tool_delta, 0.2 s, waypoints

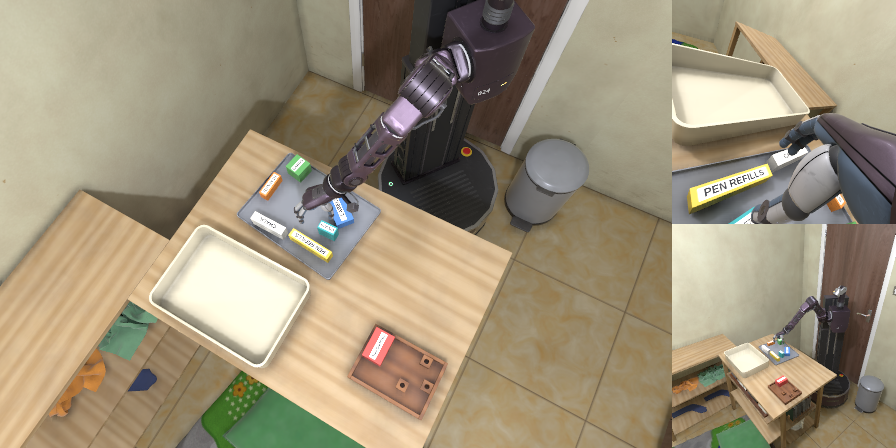R -134 1175 504, -6 99 -16, -99 -7 -8, 64, tips 13 1 105, 20 78 105, 5 78 105, -9 34 56, -18 33 50. Base. Camera 2148, -6 92 38, 100 7 0

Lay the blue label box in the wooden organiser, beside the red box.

R448475514500480484501t500500500i500500500m500501500r500500500l500500499 B500500500
